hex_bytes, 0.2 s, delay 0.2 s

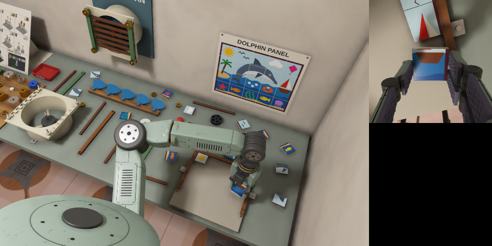R 232 969 540, 0 100 0, 77 0 -64, 44. Base. Camera 1040, 3 76 65, 100 -4 0

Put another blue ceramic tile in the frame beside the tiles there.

8017F38867FC800796AE0800800800
